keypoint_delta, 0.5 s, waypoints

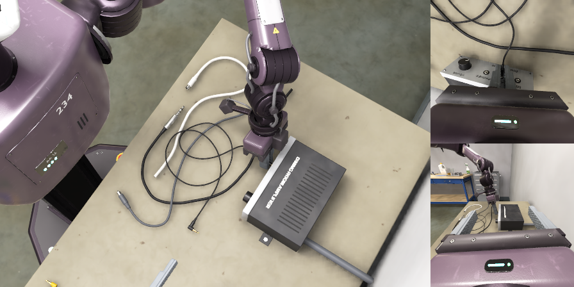R -31 985 93, 55 7 83, 84 -9 -54, 110. L 106 1177 378, 7 94 -33, 53 24 82, 6. Camera 2069, 0 94 33, 100 0 0

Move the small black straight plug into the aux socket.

R500500501499500499499500499 L499500501512505520487493481
